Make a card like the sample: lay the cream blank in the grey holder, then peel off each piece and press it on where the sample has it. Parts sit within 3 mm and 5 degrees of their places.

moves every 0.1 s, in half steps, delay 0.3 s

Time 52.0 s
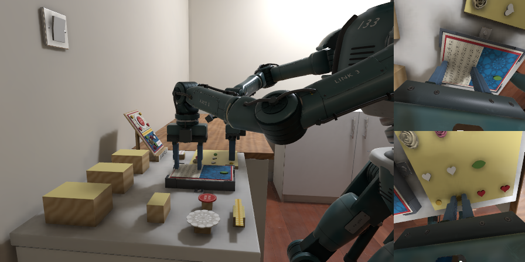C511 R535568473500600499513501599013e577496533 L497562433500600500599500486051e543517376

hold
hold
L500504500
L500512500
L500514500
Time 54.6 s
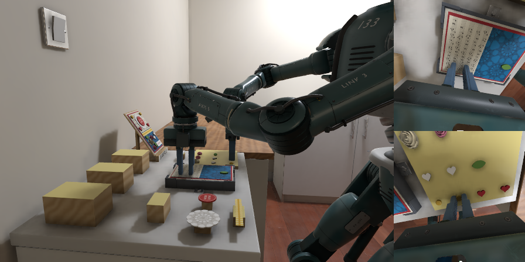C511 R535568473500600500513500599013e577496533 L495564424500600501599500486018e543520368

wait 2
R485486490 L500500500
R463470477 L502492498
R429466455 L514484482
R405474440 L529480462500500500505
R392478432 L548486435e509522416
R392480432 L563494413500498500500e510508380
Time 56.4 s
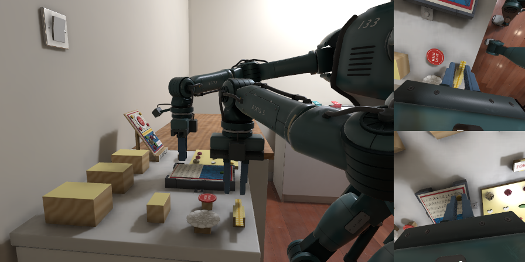C511 R492559445500600500513500599013e550494492 L525561387499600500599501487023e555518319

hold
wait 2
R500514500 L502516500500500498500
R500526500 L504530501
R502524498 L502526502
R502512498 L500512500
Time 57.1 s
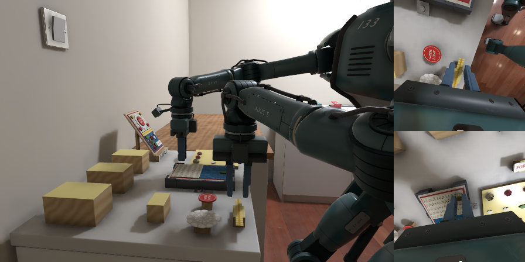C511 R492559445500600500513500599013e550494492 L526561385500600500599500487023e556518318

R500504500
R500502500500500502510
R500500500500500500505
hold
hold
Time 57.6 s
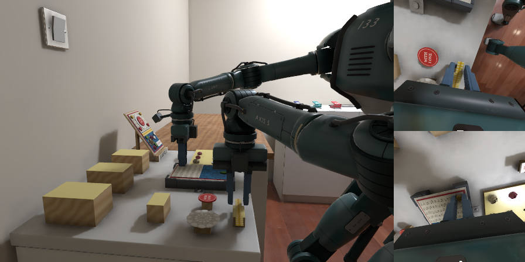C511 R492563445500600500513500599013e550496491 L526566386500600500599500487023e557519318

R498498500 L500500500500500500487
R498492500
R500486500
R500488500
R500494500
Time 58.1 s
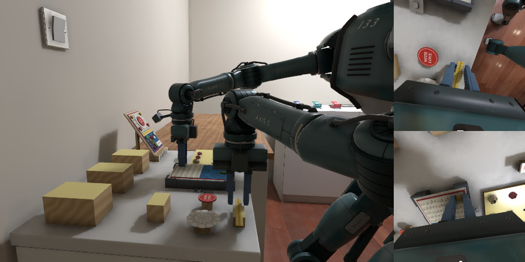C511 R492563445500600500513500599018e550496491 L526566386500600500599500487019e557519318

L500500500500500500496
R500500500500500500489 L500500500500500500504
hold
hold
hold
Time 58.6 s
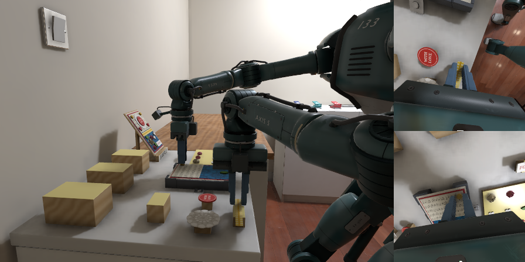C511 R492561445500600500513500599018e550495492 L526566386500600500599500487013e557519318

hold
R502506500
R502510500
R500508500
hold
hold
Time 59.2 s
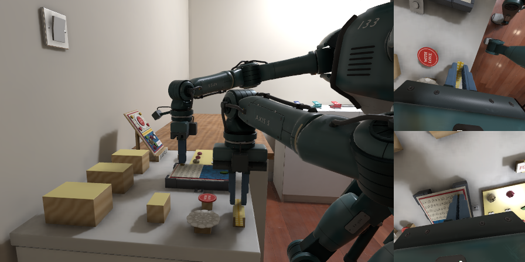C511 R492561445500600500513500599003e550495492 L526566386500600500599500487013e557519318

hold
hold
R500498500 L501474504
R503490504 L496450515
R515482520 L485454553
R534480542500500500522 L474472594e441484585
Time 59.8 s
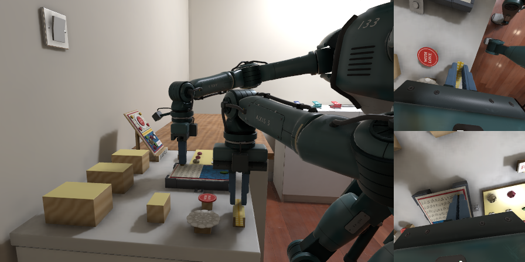C511 R492562445500600500513500599003e550496492 L526566386501600500599499487013e557519318

R558490571 L468486619e438480605
R579502590500500500500 L466492624
R590508601 L466496624
R591508603 L466496624
R591508603 L468498619
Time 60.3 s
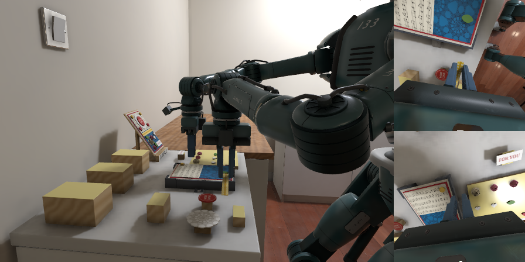C511 R501559456499600500513500599018e554494504 L520557406501600500599499487013e545516334

R591510603 L471502611
R588510601 L477506582
R584510596 L485510551
R564510570 L493510525
R540512545 L497506510
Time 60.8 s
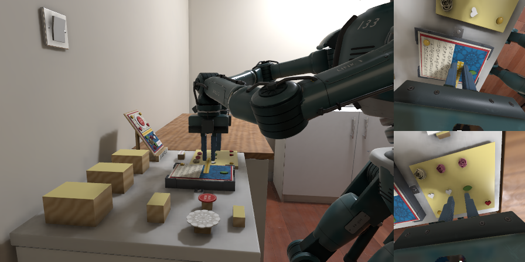C511 R525561483499600500513500599025e576492533 L511557437501600500599499487013e539512366

R517508522
R507504509
R502502502
hold
hold
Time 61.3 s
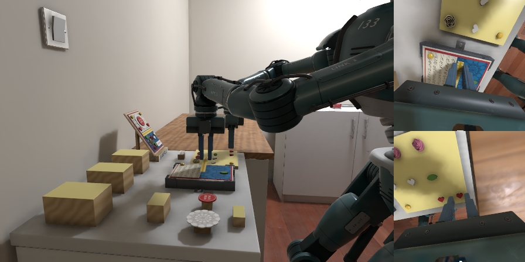C511 R537563497499600500513500599025e594491544 L510558442500600500599500487013e540510374

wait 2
R500516500 L500512500
R498532500 L500522500
R498528500 L500524500
R500512500 L500520500
R500504500 L500512500
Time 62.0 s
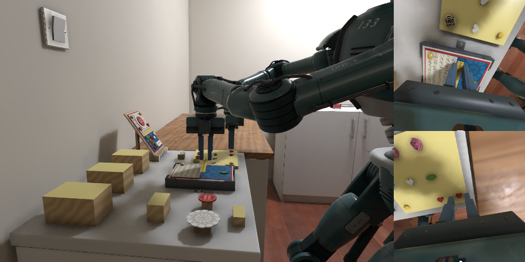C511 R537564497500600500513500599025e594491543 L510559442500600500599500487013e540511374

L500508502
hold
L500502500500500500510
L500500500500500500506
hold
